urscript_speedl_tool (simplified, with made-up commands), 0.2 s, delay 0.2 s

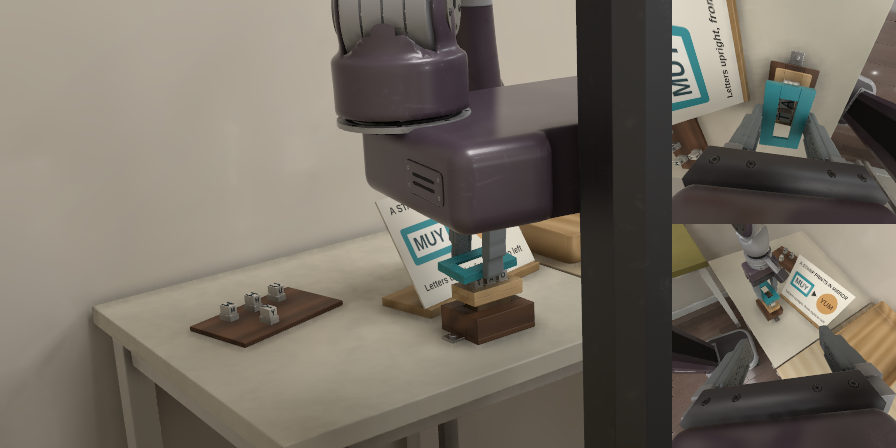R 417 262 1470, -72 68 11, -9 -24 97, 94. L 153 475 1439, -2 99 12, 53 11 -84, 56. Base. Camera 578, -2 27 96, 100 8 0

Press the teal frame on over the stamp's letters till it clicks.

right: speedl(in_tool([0.000, 0.000, 0.000, 0.00, 0.00, 0.00]), a=5)
right: rq_move(0)
left: speedl(in_tool([0.036, 0.003, 0.010, 0.05, -0.03, 0.05]), a=5)
left: rq_move(130)
set_base([0.000, 0.000, 0.00])
